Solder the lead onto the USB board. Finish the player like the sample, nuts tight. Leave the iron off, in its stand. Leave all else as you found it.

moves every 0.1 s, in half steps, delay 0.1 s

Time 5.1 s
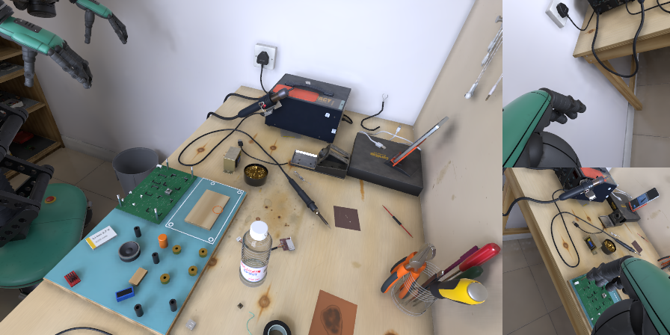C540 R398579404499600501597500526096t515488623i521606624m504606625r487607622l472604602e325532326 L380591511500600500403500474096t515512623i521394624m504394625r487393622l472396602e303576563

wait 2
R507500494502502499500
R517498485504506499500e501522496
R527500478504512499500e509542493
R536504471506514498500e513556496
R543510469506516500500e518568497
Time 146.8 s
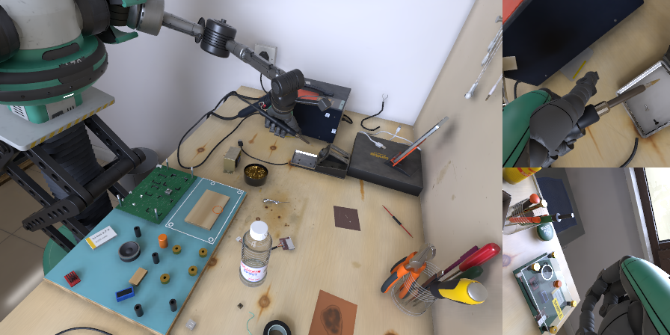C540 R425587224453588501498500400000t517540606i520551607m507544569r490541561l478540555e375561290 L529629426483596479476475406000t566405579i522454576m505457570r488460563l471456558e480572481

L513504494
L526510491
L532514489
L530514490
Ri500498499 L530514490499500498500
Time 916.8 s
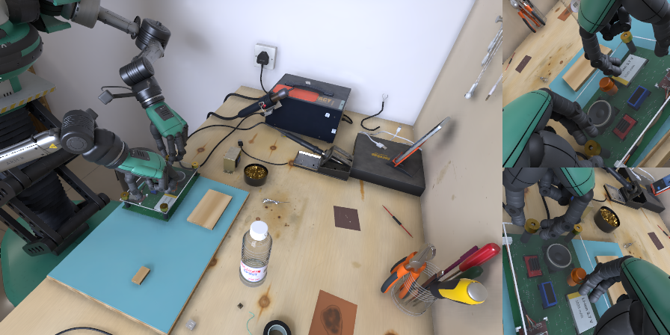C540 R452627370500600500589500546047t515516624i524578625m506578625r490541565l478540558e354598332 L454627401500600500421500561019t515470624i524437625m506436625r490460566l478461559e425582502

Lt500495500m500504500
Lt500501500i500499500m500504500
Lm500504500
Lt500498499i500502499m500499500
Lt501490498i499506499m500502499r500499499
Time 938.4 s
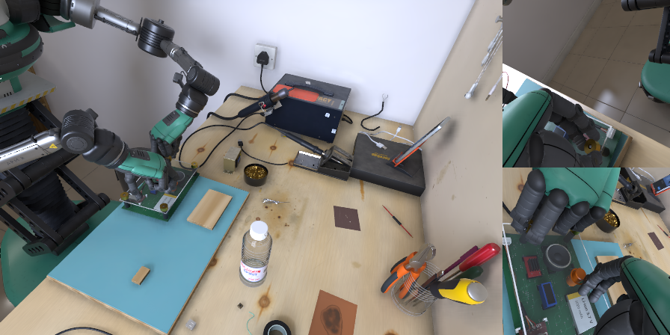C540 R452627370500600500589500546047t514516624i524578625m506578625r490541565l478540558e354598332 L454627401500600500580500560011t517467624i525440625m505442625r490458556l478458551e433577484

Lt500501500i500499500m500499500r500501500
Lt500501500i500498500m500498500
Lt500502500i500498500m500498500
L502502499i500497500m500497500
Lt500502500
Lt499501500m500497500r500501502l501502502
Lt499501500i500499500r500501506l501502505
L501500498500494500500i499499500m501498500r500500505l500501504
L502500499500460500500t499501500r500500503l500501502e494498539
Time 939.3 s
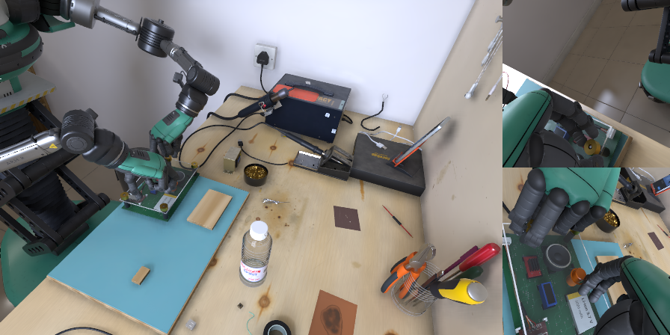C540 R452627370500600500589500546047t514516624i524578625m506578625r490541565l478540558e354598332 L454627401500600500580500561018t516470624i525437625m505437625r490460560l479460554e432577484

L502502499500422500500r500500502l500501504
L501502502501400502500m500499500r500500502l501501504
L501500502501396502500r500500502
L502498499500396500500r500500502
L499500498498398501500r500500502l500500501
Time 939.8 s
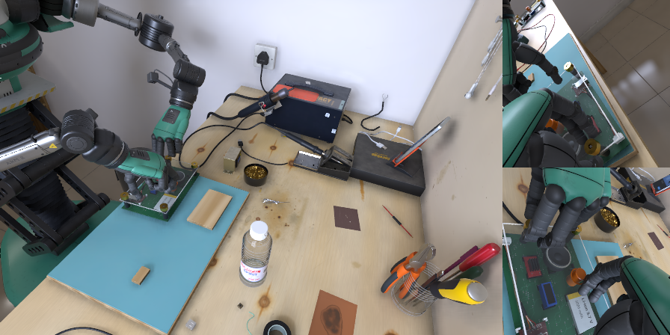C540 R452627370500600500589500546047t514516624i524578625m506578625r490541565l478540558e354598332 L454627401500600501529499596019t515471624i524436625m506436625r490459563l479461559e429577499

L498502499498398501500r500500502e480512533
L500502500499398502500
L501502498501396502500
L501500498500400500500
L501500498500430500500
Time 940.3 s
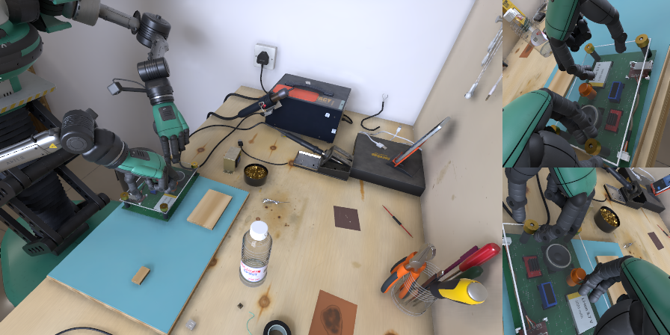C540 R452627370500600500589500546047t514516624i524578625m506578625r490541565l478540558e354598332 L453627401499600500437500577020t515471624i524436625m506435625r490459566l478461560e424582504

L502500499500468500500
hold
hold
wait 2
L501502498
Lt500497500i500502500m500502500
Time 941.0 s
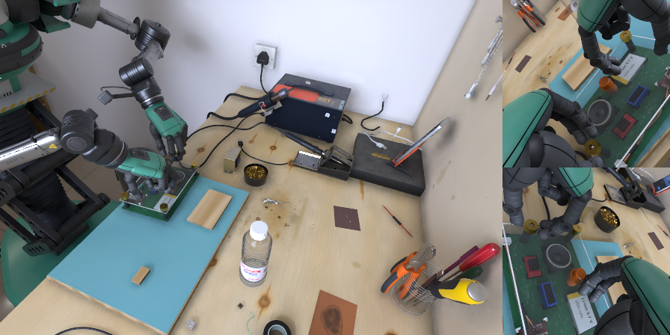C540 R452627370500600500589500546047t514516624i524578625m506578625r490541565l478540558e354598332 L454627401500600500421500561020t515471624i524436625m506435625r490459566l478461560e424583502

L500502500t500495500i500504500m500505500
L500502500t500495500i500505500
Lt500495500i500505500m500505500
Lt500499500i500501500m500505500
Li500499500m500505500
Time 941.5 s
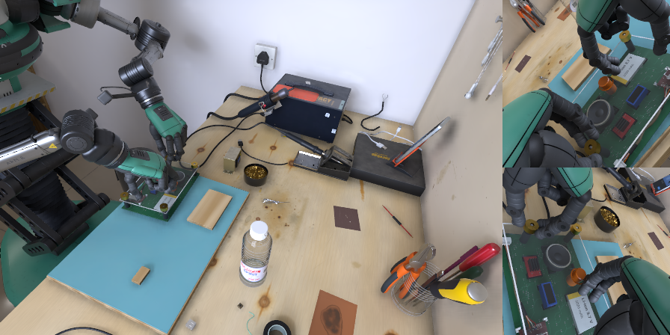C540 R452627370500600500589500546047t514516624i524578625m506578625r490541565l478540558e354598332 L453627401500600500421500561012t515468625i524440626m506441626r490459566l478461560e424583502

Lt501493498i499504499m500501499
Lt501485496i499508498m500504497r500500498l501499498
Lt502478492i498510496m499507495r500500497
Li498510496m499509496l501500497
L502502499500506500500t503479492i498511496r500500497l500500497
L501502498500540500500t503480493r500500497
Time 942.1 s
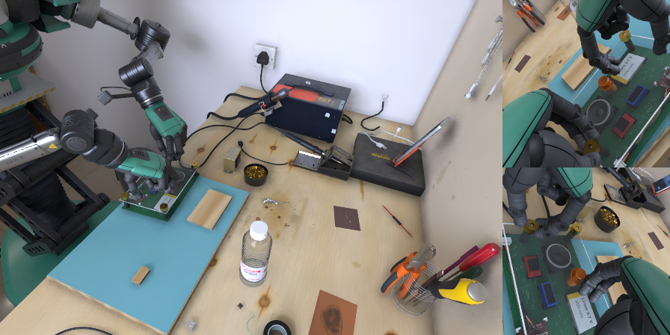C540 R452627370500600500589500546047t514516624i524578625m506578625r490541565l478540558e354598332 L453627401500600500421500562008t514465624i523441625m506443625r490459563l479461557e424583502

L501502498500578500500r500500497l500500498
L502500499499598498500r500500497l501499498
L504500499499600498500
L503500497499600498500t500481493r500499497l500499498
L501500498498600501500
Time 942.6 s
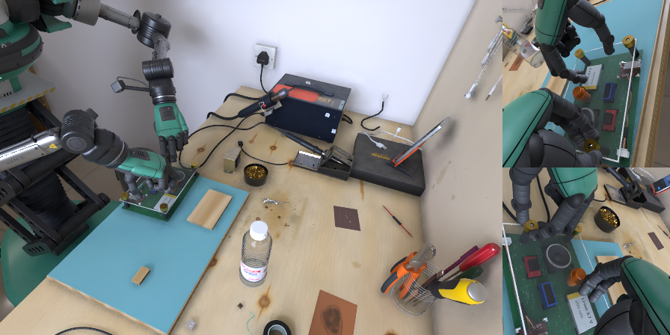C540 R452627370500600500589500546047t514516624i524578625m506578625r490541565l478540558e354598332 L454627401501600501479499598007t517465624i524441625m505444624r490459559l479460553e426577505

L501500498498602501500
L501500498500604500500t498481493m500506497r500499499l500499499
L499500498499606498500
L499500498499604498500
L499500498500574500500t497481493r499499499l500500499
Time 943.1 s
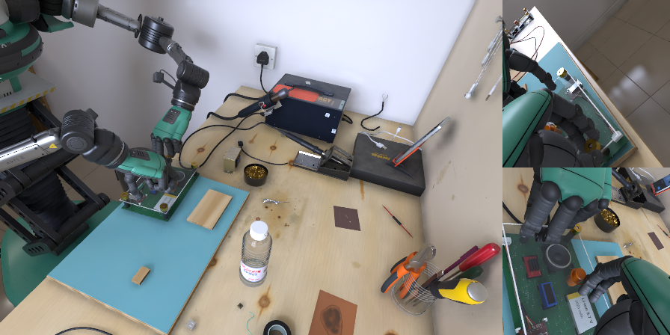C540 R452627370500600500589500546047t514516624i524578625m506578625r490541565l478540558e354598332 L454627401501600499563500577007t518464624i524441625m505444624r490458557l478458552e431578488

hold
L499500498500508500500t493481493i498512496m501504498
hold
hold
Lt494484494i498510496m500503498
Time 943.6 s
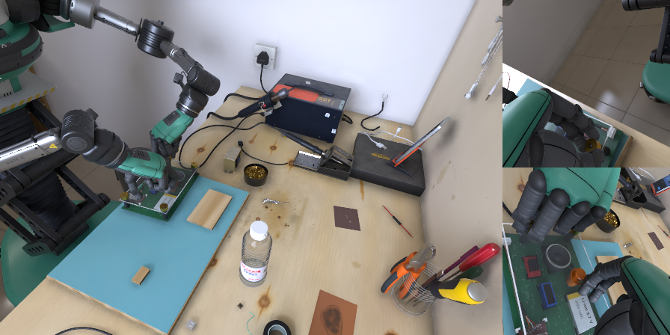C540 R452627370500600500589500546047t514516624i524578625m506578625r490541565l478540558e354598332 L454627401500600499580501560006t519464624i524441626m506445624r490457556l478458551e432577483

L498500501t497493498i499504499m500501499
Lt500501500i500499500m499500500
Lt500501500i500499500m500499500
Lt500501500i500498500m500498500
Lt499502500i500498500m501497500
Lt499504500i500495500m500494500
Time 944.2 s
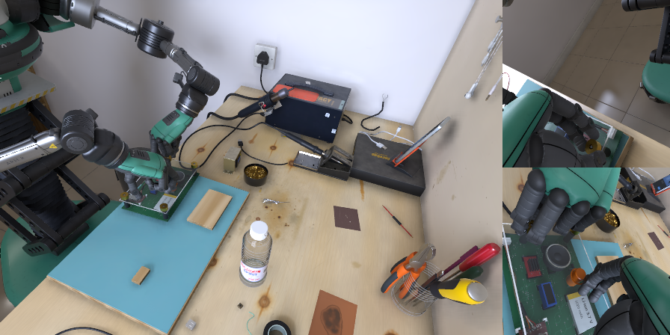C540 R452627370500600500589500546047t514516624i524578625m506578625r490541565l478540558e354598332 L454627401500600499580501560011t520467625i524439626m505443624r490457556l478458551e432577484

Lt496504500i500497500m501492501r500502503l500501501
Lm501493501r500502506l501502505
Lt497501500m501497501r500501504l501501504
L502502499502498499500r500500503l501501506
L502502499502470499500t499500500m500501500r500500502
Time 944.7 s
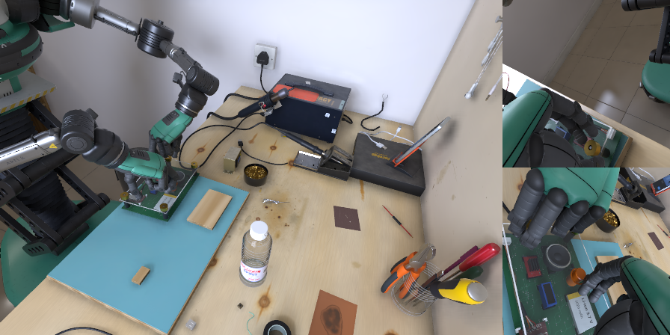C540 R452627370500600500589500546047t514516624i524578625m506578625r490541565l478540558e354598332 L453627401500600499580500560021t516471625i524435626m507435625r490459561l478460555e432577484

L502500499500436500500l500501504e490500561
L502500501501412502500i499501500r500500502l500500502
L502500499499406502500r500500502
L501500498498404501500r500500502
L500500500498406501500r500500502
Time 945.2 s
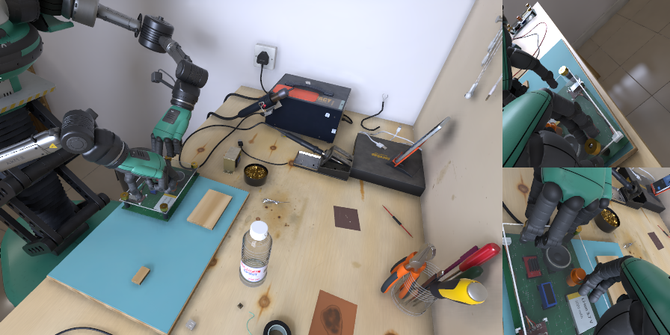C540 R452627370500600500589500546047t514516624i524578625m506578625r490541565l478540558e354598332 L454627401500600500530500595020t516471625i523436626m507436625r490459564l478461559e428577500

L498502501501406502500
L500502500501406502500
L501502498501406502500
L501502498498408501500i501499500
L501500498498434501500
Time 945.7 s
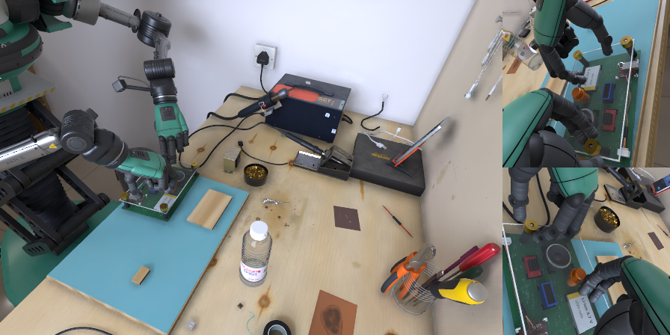C540 R452627370500600500589500546047t514516624i524578625m506578625r490541565l478540558e354598332 L453627401500600500451500587020t516471625i523437626m507436625r490459566l478461560e425579506

L504500499500468500500
hold
L502502499
hold
Lt500499499
hold
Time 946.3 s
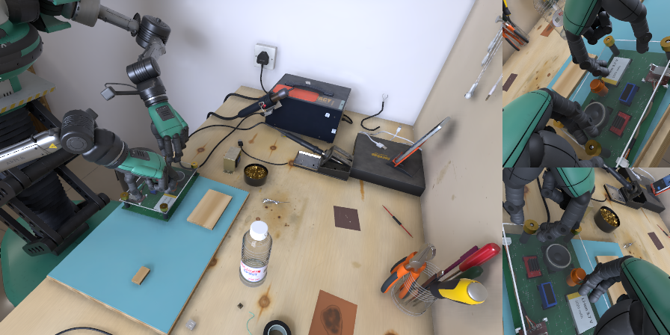C540 R452627370500600500589500546047t514516624i524578625m506578625r490541565l478540558e354598332 L454627401500600500433500574019t515470624i524436626m507436625r490459566l478461560e425581504

L500504500
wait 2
Li499500500
Lt500499501i499504500m500503500
Lt500497501i500506500m500505500
Lt500496500i500506499m500505500
Lt500494500i500507500m500505500
L501504498t500494500i500501500m500501500
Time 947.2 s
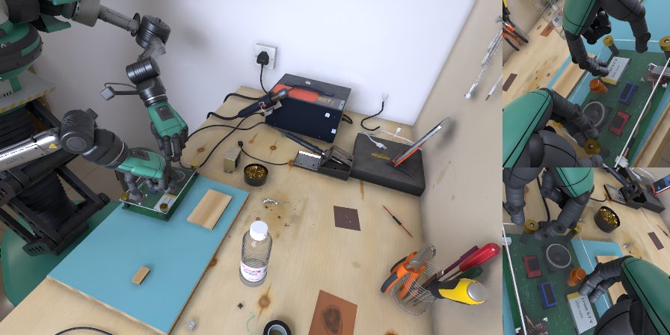C540 R452627370500600500589500546047t514516624i524578625m506578625r490541565l478540558e354598332 L453627401500600500433500574013t515468625i524440626m507440626r490459566l478461560e424581504

Lt500498499i500502499m500502499
Lt501489496i499506497m499506497r500500499l501500499
Lt502479492i498511496m499511495r500500497l501500497
Lt503473489i497514495m499514494
Lm499512494r500500497l501500497
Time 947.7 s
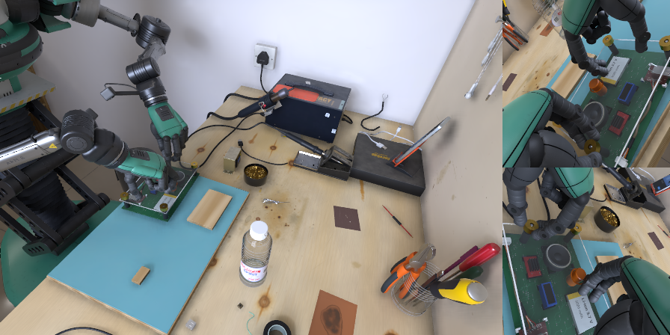C540 R452627370500600500589500546047t514516624i524578625m506578625r490541565l478540558e354598332 L453627401500600500433500574008t516466624i524442625m506443625r490459563l479461557e425581504

Lr500500497l501500498
Ll500500498
Li497514494m500510495r500500497l500500498
L502502499500504500500
L502502499500520500500r500499497l500499498
L502502499500536500500
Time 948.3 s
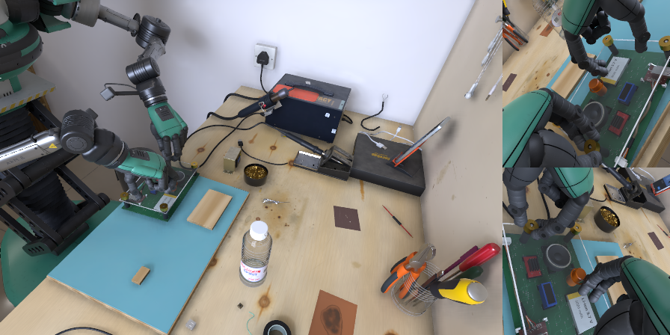C540 R452627370500600500589500546047t514516624i524578625m506578625r490541565l478540558e354598332 L453627401500600500435500576007t516465624i524442625m505444624r490460559l479461554e424580505

L502502499500546500500
L501502498500550500500t499475489m500509496r500499498l500499498
L501502498500552500500
L499502498500550500500e510484497
L499502498500550500500i497517493m501506497r500499499l500499500
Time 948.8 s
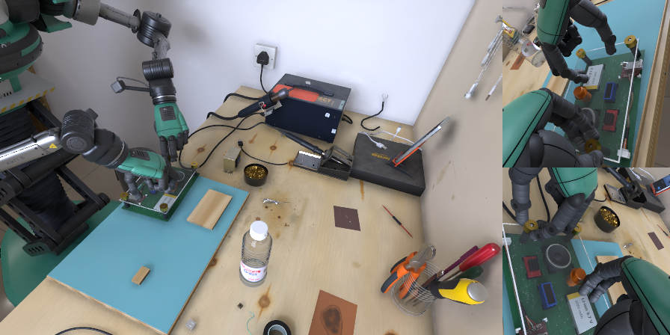C540 R452627370500600500589500546047t514516624i524578625m506578625r490541565l478540558e354598332 L454627401500600500470500595006t517465624i524440626m505446624r490458556l478459551e426576506

L499502496500548500500
L497502497500532500500
Lt497475490i496515495m500504498
hold
hold
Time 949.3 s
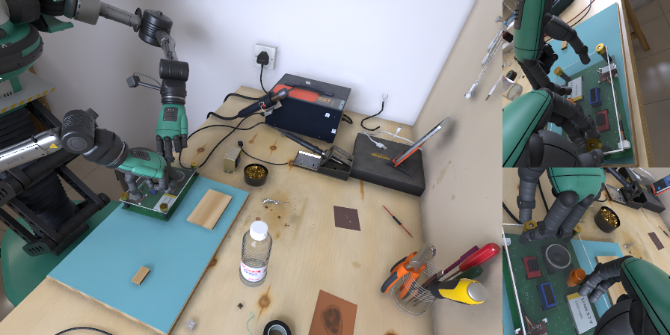C540 R452627370500600500589500546047t514515624i524577625m506578625r490541565l478540558e354598332 L454627401500600499496501600005t519464624i525440626m506447624r490457556l478458551e427576505

L497502497502520499500t495476489i496517493
L499502496502540499500
L499502498500550500500
L499502498500548500500
L499502498500532500500
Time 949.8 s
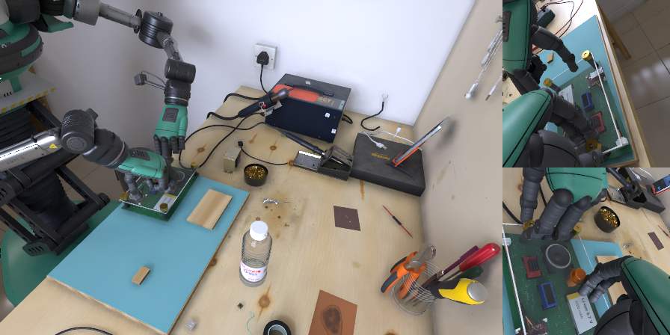C540 R452627370500600500589500546047t514515624i524577625m506578625r490541565l478540558e354598332 L454627401500600499521501598006t519464624i523441626m506446624r490457556l478458551e428577500

L498502499502514499500
Lt493475490
hold
L498502499502504499500t492476490m500504498
L498502499502516499500
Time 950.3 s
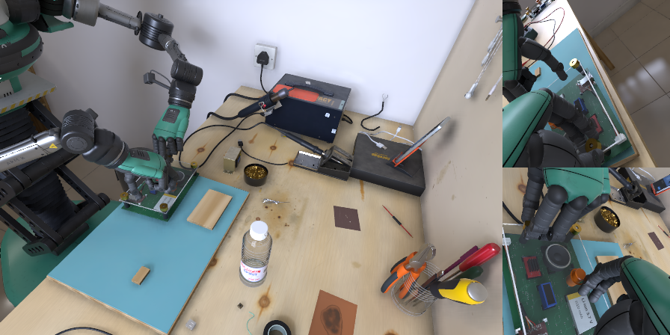C540 R452627370500600500589500546047t514515624i524577625m506578625r490541565l478540558e354598332 L454627401500600499531501595006t519464624i523440626m506447624r490457556l478458551e429577499

L498502499502528499500t491476489m500503498
L499502498500536500500
L499502498500536500500
L498502499502524499500t490476489
L498502499502512499500
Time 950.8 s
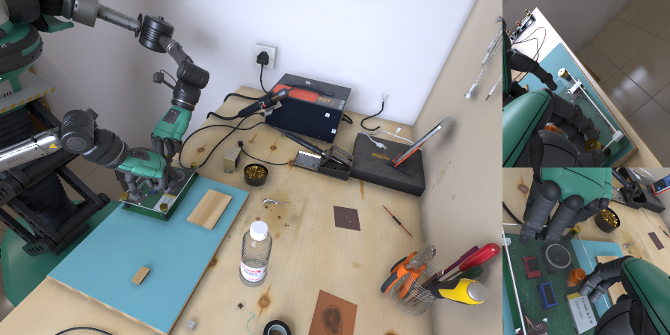C540 R452627370500600500589500546047t514515624i524577625m506578625r490541565l478540558e354598332 L454627401500600499550501587006t519464624i523440626m505447624r490457556l478458551e430577494

hold
Lt489476489
L498502499502504499500
L498502499502520499500
L499502498502538499500e509492466
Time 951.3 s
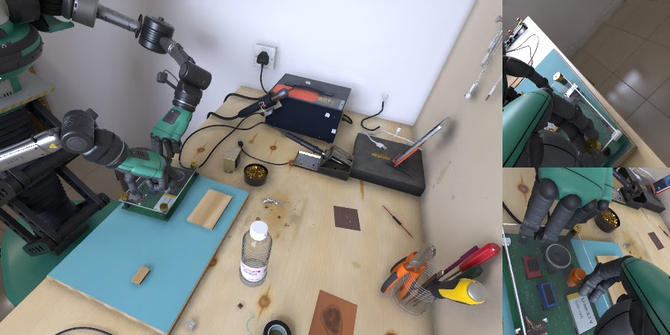C540 R452627370500600500589500546047t514515624i524577625m506578625r490541565l478540558e354598332 L454627401500600499556501583006t518464624i523440626m505446624r490457556l478458551e431577492

L499502498502548499500
L498502499501548498500
L498502499499532498500
L498502501502516499500i497520492m501503499
Lt513486495i498514495m500509496
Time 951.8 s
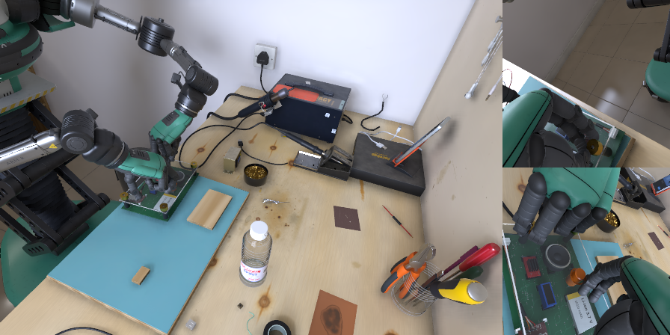C540 R452627370500600500589500546047t515516624i524578625m506578625r490541565l478540558e354598332 L453627400500600498579501561000t504451618i523445625m506445624r490457556l478458551e433576484

Lm499512494
L508502506502498499500m498513493
L503500503t510490497i498512496m498515493
L496494501t510491497i498511496
L496476499t509497499i498506497m498510494r500501502l500501501
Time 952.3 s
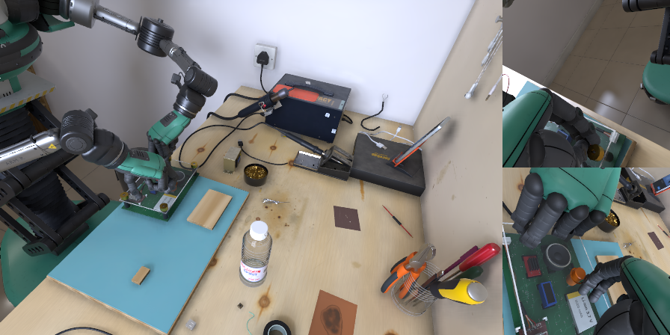C540 R452627370500600500589500546047t515516624i524578625m506578625r490541565l478540558e354598332 L452627399500600499580501560000t508448618i524448625m508443626r490457556l478458551e433576483

L498462501t507510504i500495500m498503497r500501504l501503503
L502468499t505519505i501487502m499497498r500502508l501502505
Lt505518505i502487503m499496499r500501505
Lt502512503l500500503
Lr500500502
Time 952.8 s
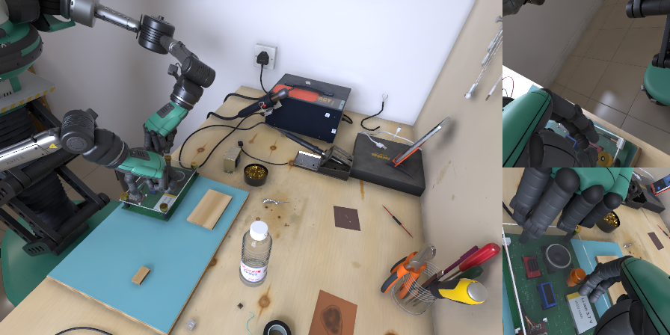C540 R452627370500600500589500546047t515516624i524578625m506578625r490541565l478540558e354598332 L451621400500600499580500560011t515466624i524440625m507440625r490459563l479460556e433574484

Li500499500l500500502
Lr500500502
Lr500500502l500500502
L502500499
Ll501500501
hold
L501500498
hold
R499502496 L503500497500492500500t500506500i500494500m500494500
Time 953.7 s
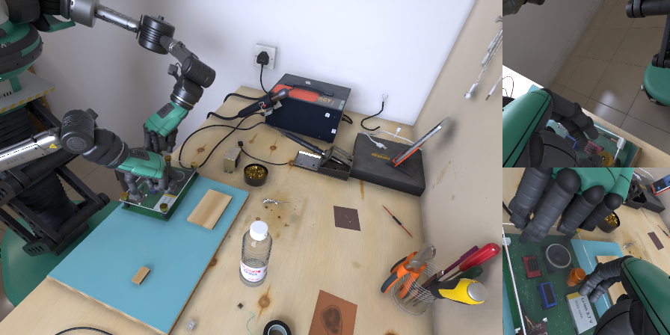C540 R452627370500600500589500546047t515516624i524578625m506578625r490541565l478540558e354598332 L451621399500600500580500560015t515468624i524438625m506439625r490459566l479460559e433574484

R499480496 L507500494500480500500t500511500i500488500m500488500
R506466490500492500500t501505499i499497500m500497500r500500499 L509500489500468500500t500511500i500489500m500488500
R512466484500476500500t501508499i499496500m500496500r500500497l501500498 L509498487500462500500i500493500m500493500
R518480476500464500500 L509500487500462500500e499496519
R518492476500466500500t500502500i500497500m500497500r500499503l500499502 L509500489500468500500
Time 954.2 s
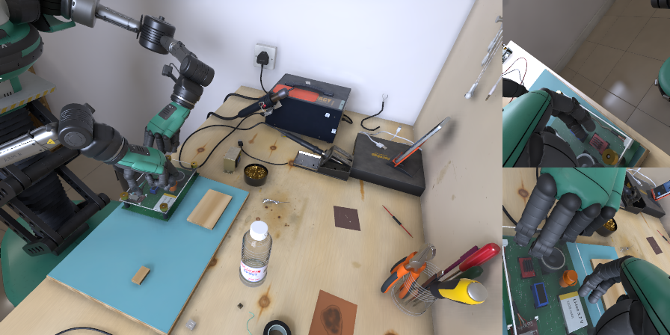C540 R453622367500600500584501555039t516521624i523575625m506575625r490541563l479540557e357594331 L453621397501600500564500577038t515480624i524426625m506426625r490459566l479460559e433575488

Rt499502500i501496500m500496500
Ri501496500m500496500
Ri500496500m500496500
Rt500502500i500496500m500496500 L498498501500500500500
Rt500499500i500501500m500501500
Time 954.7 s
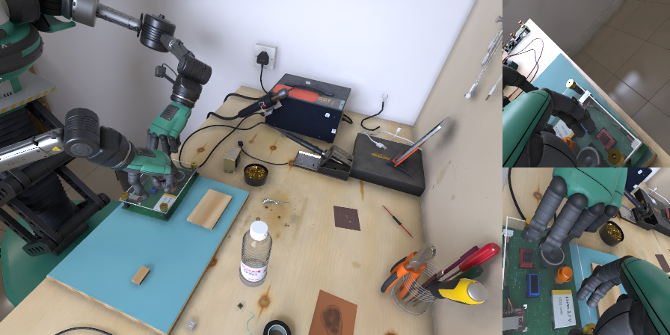C540 R455621365500600500577501564031t515524624i524570625m506570625r490540566l478539559e359592331 L454621396501600500556500583039t515480624i524426625m506426625r490459566l479460559e433574489

Rt501503500i500499500m500499500r500501499l501500499
Rt500501500i500498500m500499500l501500500
R500498500i500499500m500499500 L500500500
Rt500499500
R505498495500492500500t500500501i500499500m500499500 L501500498500492500500
R509500487500482500500t500505499i499497499m500497499r499500499l500501499 L505500495500480500500
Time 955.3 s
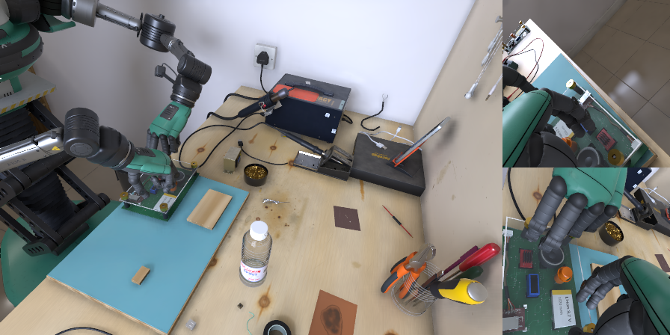C540 R455621365500600500577501564029t515525624i524569625m506568625r491541566l479539559e360592331 L454621396500600500555500583039t515480624i524426625m506426625r490459566l479460559e433574489

R515498479500472500500t500506499r499500497l500500497 L508502492500472500500
R518498476500468500500t500499500i500501500m500501500r500500501l500500501 L507502490500468500500
R519500478502470499500t500501500i500500501m500500501r500500501l500500501 L507502488500466500500
R514504482502474499500t500504499i500499500m500499500r500500498l500501499 L507502490498464501500
R509506487500482500500r500500497l501500497 L507502490498464501500
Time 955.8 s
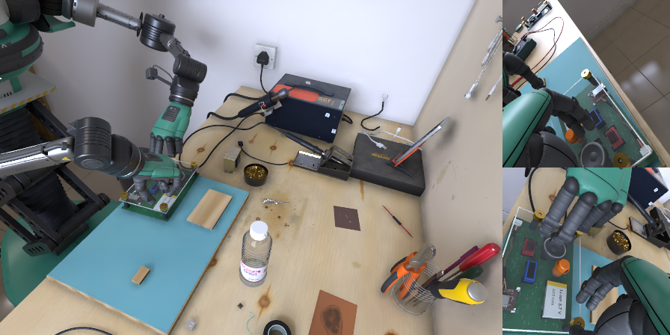C540 R460622360500600500559500581024t515528624i523567625m506567625r490541565l479539559e367587333 L456622393501600500532499595039t515480624i524426625m506426625r490459566l479460559e432575492

Rt500497501i500501500m500501500r500500501l500500501 L507504490500466500500
Rm500502501r500500502l500500502 L506514492500474500500
Rr500500502l500500502 L503526495500486500500
Rr500500501l500500501 L499524498
L500512500
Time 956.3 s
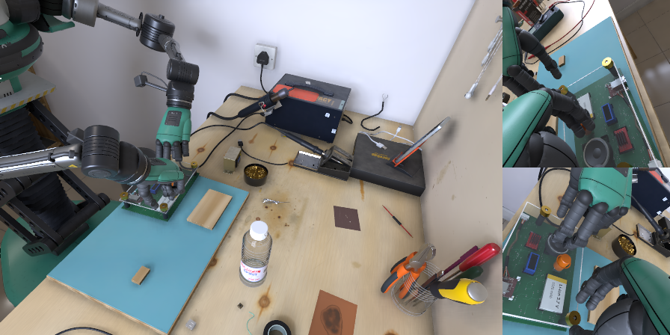C540 R460622359500600500554500584025t515527624i523567625m506567625r490540565l479539559e368586334 L458625391500600500510500599039t515480624i524426625m506426625r490459566l479460559e431576493

L500502500500500500500
hold
hold
L500504500
L500510500
L500514500
